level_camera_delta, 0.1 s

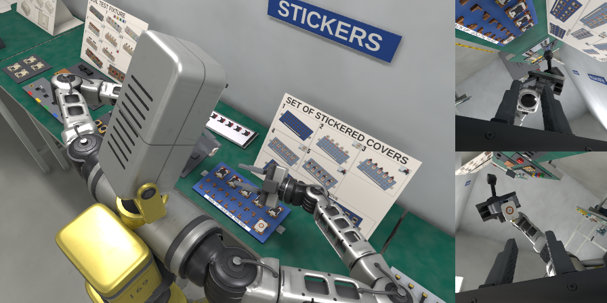R 35 717 523, -90 9 43, -27 66 -70, 39. L -44 727 629, 72 33 -62, 63 -67 38, 29. Base. Camera 899, 0 76 65, 100 0 0

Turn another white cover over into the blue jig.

R489491510505504518500 L511492477483498493498 B500500500
